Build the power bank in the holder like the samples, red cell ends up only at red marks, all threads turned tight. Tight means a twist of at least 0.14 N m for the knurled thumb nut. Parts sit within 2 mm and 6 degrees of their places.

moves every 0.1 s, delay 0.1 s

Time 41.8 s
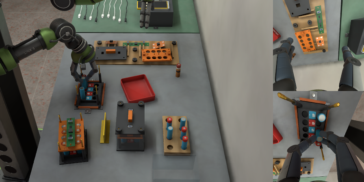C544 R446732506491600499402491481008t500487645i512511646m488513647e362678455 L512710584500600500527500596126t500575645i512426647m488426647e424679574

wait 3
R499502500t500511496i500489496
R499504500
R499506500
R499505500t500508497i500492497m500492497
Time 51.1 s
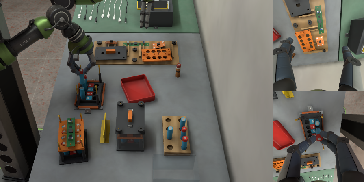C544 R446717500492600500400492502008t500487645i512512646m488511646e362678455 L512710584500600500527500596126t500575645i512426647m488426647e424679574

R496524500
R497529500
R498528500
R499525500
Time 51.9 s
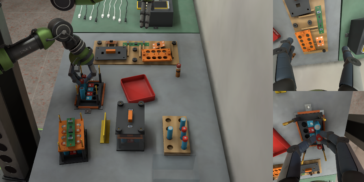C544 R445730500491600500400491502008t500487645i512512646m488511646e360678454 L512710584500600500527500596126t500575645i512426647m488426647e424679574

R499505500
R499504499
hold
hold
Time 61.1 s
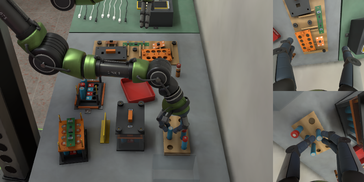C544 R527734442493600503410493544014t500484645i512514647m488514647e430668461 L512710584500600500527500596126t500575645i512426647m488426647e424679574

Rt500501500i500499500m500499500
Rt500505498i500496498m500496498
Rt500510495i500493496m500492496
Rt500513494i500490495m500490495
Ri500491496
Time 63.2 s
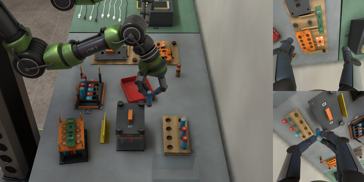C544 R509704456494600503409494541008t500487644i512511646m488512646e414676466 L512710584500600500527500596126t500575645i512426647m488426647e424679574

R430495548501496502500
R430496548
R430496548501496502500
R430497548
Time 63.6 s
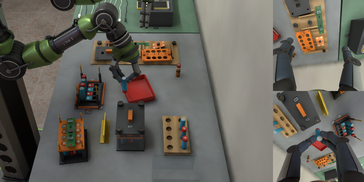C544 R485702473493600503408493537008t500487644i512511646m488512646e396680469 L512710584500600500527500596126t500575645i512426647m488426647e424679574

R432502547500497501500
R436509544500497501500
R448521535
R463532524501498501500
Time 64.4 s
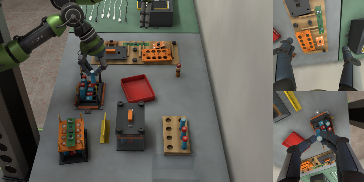C544 R457714493492600503406491533008t500487644i512511646m488512646e370681463 L512710584500600500527500596126t500575645i512426647m488426647e424679574

R498505501
hold
hold
hold
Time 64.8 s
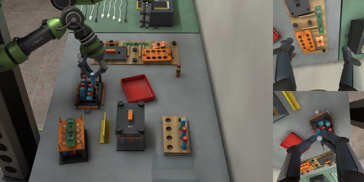C544 R457716493492600503406491533008t500487644i512511646m488512646e369680462 L512710584500600500527500596126t500575645i512426647m488426647e424679574

hold
R498509499
R497518499
R497527499
R498531499
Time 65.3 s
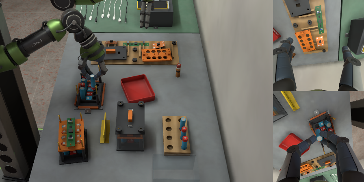C544 R457719493492600503406491533008t500487644i512511646m488512646e368680462 L512710584500600500527500596126t500575645i512426647m488426647e424679574

R498530499
R499525499
R499518500
R499513500
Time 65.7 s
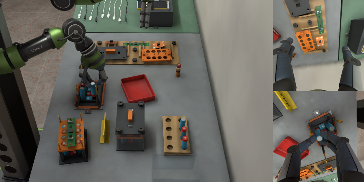C544 R457728493492600503406491533008t500487644i512511646m488512646e367680461 L512710584500600500527500596126t500575645i512426647m488426647e424679574

R499509500
R499507500
R499505500
R498504500
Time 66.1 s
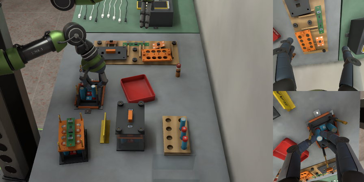C544 R457731493492600503406491533008t500487644i512511646m488512646e366680461 L512710584500600500527500596126t500575645i512426647m488426647e424679574

R499503500
hold
R499500500
Rt500510496i500490496
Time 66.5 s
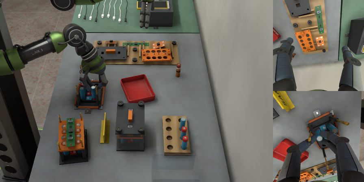C544 R457732493492600503406491533008t500487644i512511646m488512646e366680461 L512710584500600500527500596126t500575645i512426647m488426647e424679574

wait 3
R499502500
R499505500
R499506500
R499505500t500508497i500493497m500492497
Rt500503499i500497499m500497499
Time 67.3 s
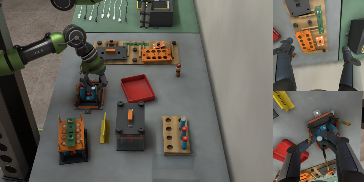C544 R457734493492600503406491533008t500487644i512511646m488512646e366680461 L512710584500600500527500596126t500575645i512426647m488426647e424679574

Rt500499500i500501500m500501500
Rt500498500i500502500m500502500
Rt500497500i500504500m500503500
Rt500496500i500505500m500504500
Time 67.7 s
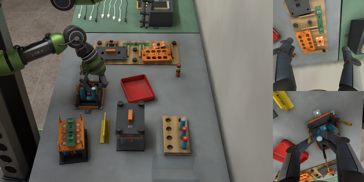C544 R457734493492600503406491533012t500485645i512513646m488514646e366680461 L512710584500600500527500596126t500575645i512426647m488426647e424679574

Rm500504500
R499500500t500498500i500504500m500504500
Rt500499500
Rt500499500
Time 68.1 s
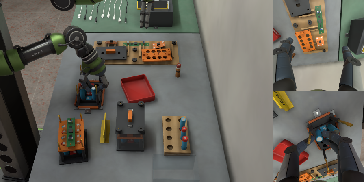C544 R457735493492600503406491533019t500481645i512518646m488518646e366680461 L512710584500600500527500596126t500575645i512426647m488426647e424679574

R499498500i500501500
R499489499
R501477499
R505464496t500499500
R512456492
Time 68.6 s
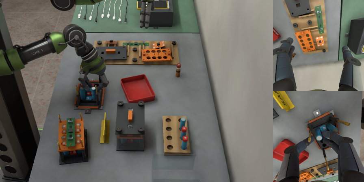C544 R457732493492600503406491533021t500481645i512519646m488519646e366680461 L512710584500600500527500596126t500575645i512426647m488426647e424679574

R527457483
R543463474
R556475466
R564486461499501499500
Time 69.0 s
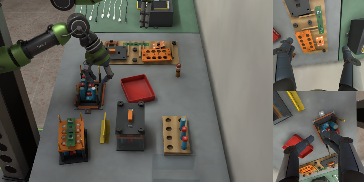C544 R464719488492600504406491533022t500480645i512519646m488519646e372681465 L512710584500600500527500596126t500575645i512426647m488426647e424679574

R568494459
R569497458
R569498457
R569499457499501499500
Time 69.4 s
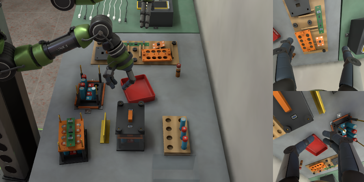C544 R485716476492600503406491534022t500480645i512519646m488519646e390681469 L512710584500600500527500596126t500575645i512426647m488426647e424679574

R569499457
R570499457
R570499457
R569499457
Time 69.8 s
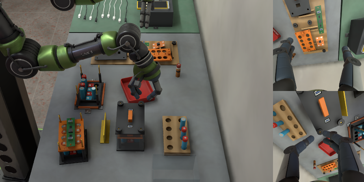C544 R504716464492600503406492534022t500480645i512519646m488519646e410677468 L512710584500600500527500596126t500575645i512426647m488426647e424679574

R567500458500501498500
R563502461
R552512468
R539522476499501499500
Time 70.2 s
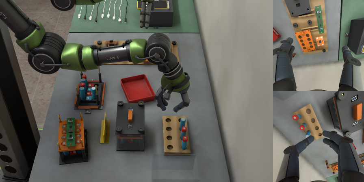C544 R529717449492600503407492535022t500480645i512519646m488519646e430668463 L512710584500600500527500596126t500575645i512426647m488426647e424679574

R523529485
R512529493
R504521498
hold
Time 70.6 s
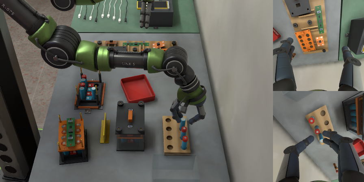C544 R539724442492600502407492536022t500480645i512519646m488519646e441660459 L512710584500600500527500596126t500575645i512426647m488426647e424679574

hold
R498501501
hold
hold
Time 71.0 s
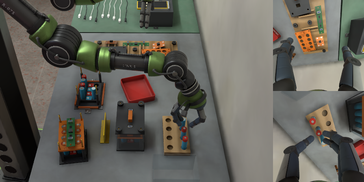C544 R540727442493600502407493536022t500480645i512519646m488519646e442660459 L512710584500600500527500596126t500575645i512426647m488426647e424679574

hold
R499508500
R498517499501500499500
R498522499
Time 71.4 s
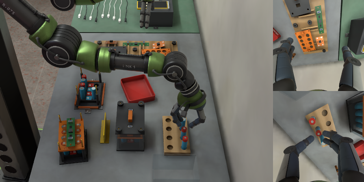C544 R540728442493600502407493536022t500480645i512519646m488519646e441660459 L512710584500600500527500596126t500575645i512426647m488426647e424679574

R498520499t500503500i500496500m500496500
R499513500
Ri500496500m500495500
Rt500503501i500496500m500495500
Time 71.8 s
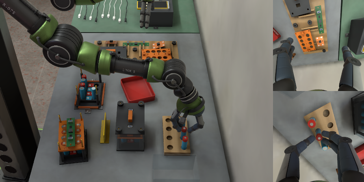C544 R539735442494600503407493536017t500482645i512516646m488516646e442659459 L512710584500600500527500596126t500575645i512426647m488426647e424679574

Rt500503501i500496500m500495500
Rt500504500i500496500m500495500
Rt500505500i500495500m500495500
Rt500501500i500499500m500499500
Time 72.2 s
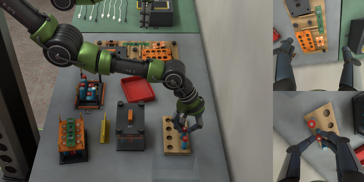C544 R539735442494600503407493536011t500484646i512513647m488512647e442659459 L512710584500600500527500596126t500575645i512426647m488426647e424679574

Rt500506498i500497499m500496498
Rt500510495i500493497m500492496
Rt500514494i500491496m500490495
Rt500512495i500491496
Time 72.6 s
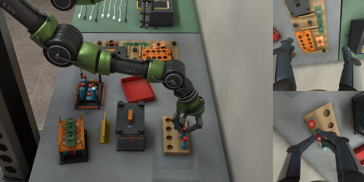C544 R539735442494600503407493536009t500486645i512512647m488512647e442659459 L512710584500600500527500596126t500575645i512426647m488426647e424679574

Rt500512495i500490496m500489496
hold
R498497500
R498489500
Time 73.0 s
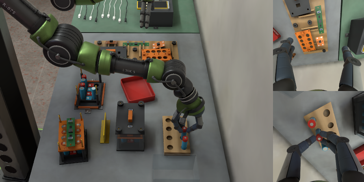C544 R540735442494600503407493536008t500486645i512511646m488511646e442659459 L512710584500600500527500596126t500575645i512426647m488426647e424679574

R498478500
R497465502
R494455507
R486448518500499500500
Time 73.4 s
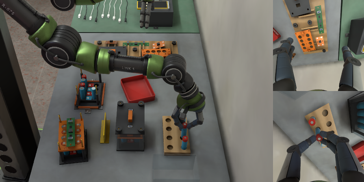C544 R539728442494600503407494536008t500486645i512511646m488511647e441660459 L512710584500600500527500596126t500575645i512426647m488426647e424679574

R477447531
R466457546500498501500
R456471556500498501500
R449486562500498501500
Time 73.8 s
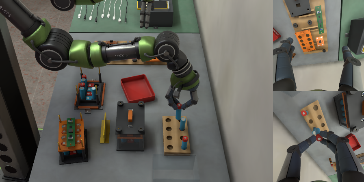C544 R532713452494600503406494535008t500486645i512511646m488511647e434665463 L512710584500600500527500596126t500575645i512426647m488426647e424679574

R444497563500498501500
R439503561500497501500
R435505558
R431506552501497501500
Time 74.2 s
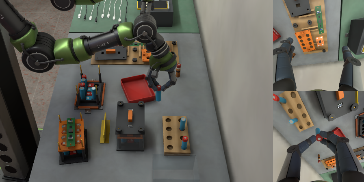C544 R518711470494600502406494533008t500486645i512511646m488511647e420673470 L512710584500600500527500596126t500575645i512426647m488426647e424679574

R428506547
R425507541501497501500
R422507536
R421507530500497502500
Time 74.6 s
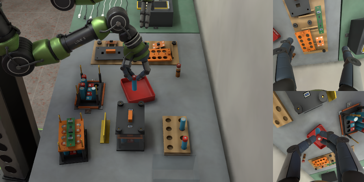C544 R493714488494600502405493529008t500486645i512511646m488511647e401679472 L512710584500600500527500596126t500575645i512426647m488426647e424679574

R422506525
R429505520500498501500
R437504516501498501500
R449503512
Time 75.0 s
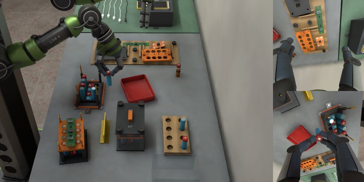C544 R470716496493600502404493527008t500486645i512511646m488511647e382681468 L512710584500600500527500596126t500575645i512426647m488426647e424679574

R460503508
R474502505
hold
hold
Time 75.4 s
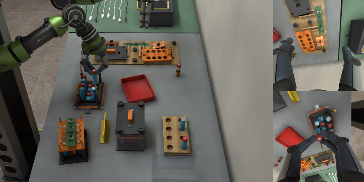C544 R458716499492600503404492526008t500486645i512511646m488511647e372681463 L512710584500600500527500596126t500575645i512426647m488426647e424679574

hold
hold
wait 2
R498507501
R498515502
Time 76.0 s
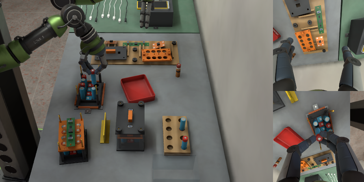C544 R457717499492600503404492526008t500486645i512511646m488511647e371681462 L512710584500600500527500596126t500575645i512426647m488426647e424679574

R498525501
R498530501
R498529500
R498525500
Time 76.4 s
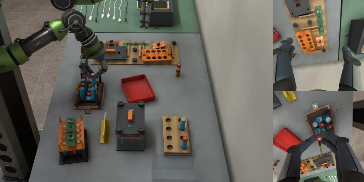C544 R457723500492600503404491526008t500486645i512511646m488511647e370680461 L512710584500600500527500596126t500575645i512426647m488426647e424679574

R499518499
R499513499t500511496i500490496m500489495
R499509500
R499507500
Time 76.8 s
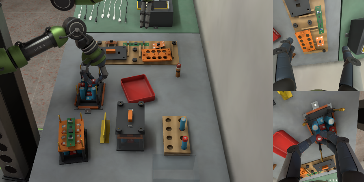C544 R457730499492600503404491526008t500486645i512511646m488511646e369680461 L512710584500600500527500596126t500575645i512426647m488426647e424679574

R499505500
R499504500
hold
R498504500
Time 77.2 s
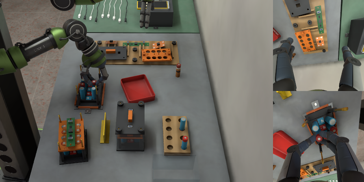C544 R457731500492600503404492526007t500486645i512511646m488510646e369680461 L512710584500600500527500596126t500575645i512426647m488426647e424679574

hold
hold
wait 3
R498497499
R498492499
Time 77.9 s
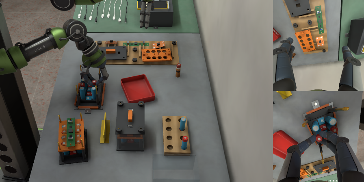C544 R457731500492600503404492526007t500486645i512510646m488510646e369680461 L512710584500600500527500596126t500575645i512426647m488426647e424679574

R498491499
hold
hold
hold
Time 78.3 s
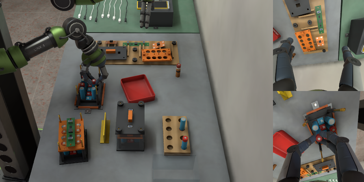C544 R457730499492600503404492526007t500486645i512511646m488510646e369680461 L512710584500600500527500596126t500575645i512426647m488426647e424679574

hold
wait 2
R499500500498500499500
R499500500497500498500
R499500500496500498500
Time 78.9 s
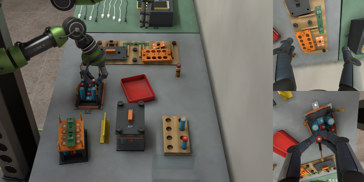C544 R457729499492600502404492526007t500486645i512511646m488510646e369680461 L512710584500600500527500596126t500575645i512426647m488426647e424679574

R499500500497500498500
R499502500
R499504500499500499500
R499506500
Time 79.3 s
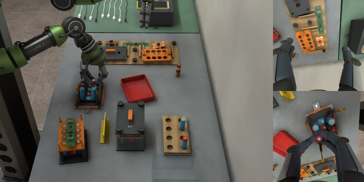C544 R457730499494600499404495526007t500486645i512511646m488510646e369680460 L512710584500600500527500596126t500575645i512426647m488426647e424679574

R499506500
R499505500
R499504500
hold
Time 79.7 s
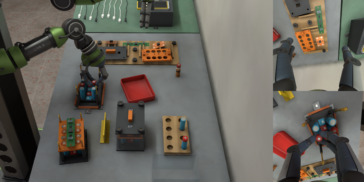C544 R457731499495600498404495526007t500486645i512511646m488510646e369680460 L512710584500600500527500596126t500575645i512426647m488426647e424679574

hold
hold
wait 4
R499502499
R499505499
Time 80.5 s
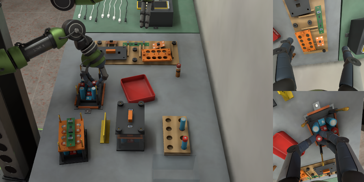C544 R457732499495600498404495526007t500486645i512511646m488510646e369680460 L512710584500600500527500596126t500575645i512426647m488426647e424679574

R499506500
R499505500t500509497i500493497m500493498
R499503500t500503499i500498499m500498499
Rt500499500i500501500m500501500
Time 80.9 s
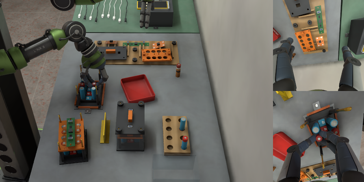C544 R457734499495600498404495526008t500486645i512511646m488511646e369680460 L512710584500600500527500596126t500575645i512426647m488426647e424679574

Rt500498500i500502500m500502500
Rt500497500i500503500m500503500
Rt500496500i500504500m500504500
R499500500t500495500i500507500m500507500
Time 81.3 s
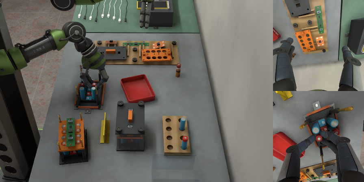C544 R457734499495600498404495526013t500483646i512514646m488513646e369680460 L512710584500600500527500596126t500575645i512426647m488426647e424679574

Rt500497500i500505500m500505500
hold
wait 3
R499498500
R500489500
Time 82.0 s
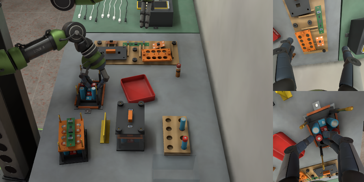C544 R457734499495600498404495526022t500480646i512519646m488519646e369680460 L512710584500600500527500596126t500575645i512426647m488426647e424679574

R503479499
R517477498
R533481496500501500500
R552488493
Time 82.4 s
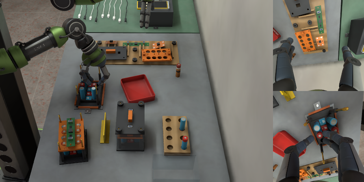C544 R458730499495600498404495526022t500480646i512519646m488519646e370680461 L512710584500600500527500596126t500575645i512426647m488426647e424679574

R565493490501502500500
R574497486501502500500
R578498483501502500500
R578499477500503500500
